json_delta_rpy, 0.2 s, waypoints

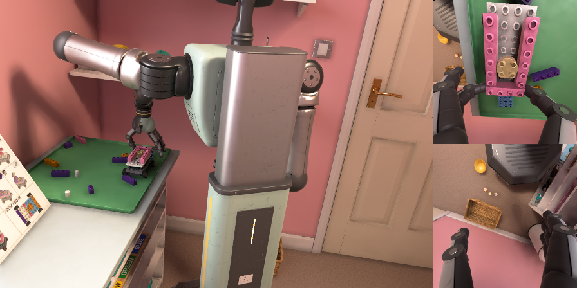R 348 -157 8, 0 0 -100, 0 100 0, 126, tips 0 -75 145, 23 74 147, 0 74 147, -23 74 147. L 422 215 78, 3 -1 -100, 46 89 0, 57, tips 0 39 139, 23 -78 145, 0 -36 138, -23 -79 145. Base. Camera -959 452 716, 85 -34 -39, -33 -94 9

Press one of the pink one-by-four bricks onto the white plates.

{"right": {"position": {"x": 0.0, "y": 0.2, "z": 0.0}, "rotation": {"roll": 0.0, "pitch": -0.1, "yaw": 0.0}}, "left": {"position": {"x": -0.5, "y": 0.0, "z": -1.8}, "rotation": {"roll": 0.0, "pitch": 0.1, "yaw": 0.0}, "grip": 0.33, "thumb": {"thumb_x": 0.0, "thumb_y": -24.7, "thumb_z": -8.5}, "index": {"index_x": 0.0, "index_y": -0.4, "index_z": -0.3}, "middle": {"middle_x": 0.0, "middle_y": 32.9, "middle_z": -13.3}, "ring": {"ring_x": 0.0, "ring_y": -0.6, "ring_z": -0.3}}, "base": {"forward": 0.1, "left": 0.0, "turn_left": 0.0}}
